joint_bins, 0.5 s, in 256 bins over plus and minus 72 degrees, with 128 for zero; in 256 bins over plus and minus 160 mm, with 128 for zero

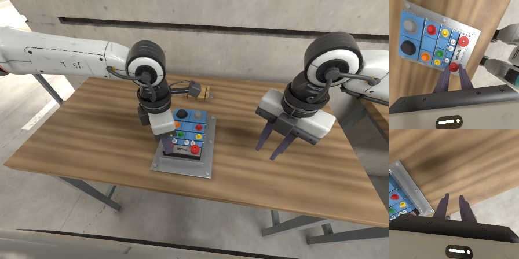R joints 86 46 -82 118 -90 96 110, 390 -171 113, 0 0 -100, -61 -79 0, 32. L joints 101 34 -103 113 -85 80 12, 398 114 87, 0 0 -100, -91 -41 0, 27. Torso joints 378. Base. Head 5 52. Camera 145 7 491, 62 6 -78, 10 -100 0

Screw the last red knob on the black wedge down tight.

128 128 128 128 128 128 128 64 127 128 129 128 128 129 142 83 128 128 128 128 128 128
